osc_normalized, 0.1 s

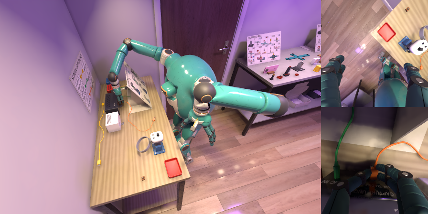R 475 -254 50, 0 5 -100, -2 100 5, 9, tips 0 -15 144, 12 11 146, -12 12 146. L 223 440 295, 0 0 -100, 53 -85 0, 126, tips 0 75 145, 12 -74 147, -12 -74 147. Base. Camera 494 736 837, -25 -68 -69, -91 41 -7

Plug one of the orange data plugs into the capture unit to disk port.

[0.014, -0.003, -0.001, -0.006, -0.005, 0.001, 1.00, 0.000, 0.000, 0.000, 0.000, 0.000, 0.000, 0.000, 0.000, 0.000, 0.000, 0.000, 0.000, 0.000, 0.000, 0.000, -1.00, 0.000, 0.000, 0.000, 0.000, 0.000, 0.000, 0.000, 0.000, 0.000, 0.000, 0.000, 0.000]
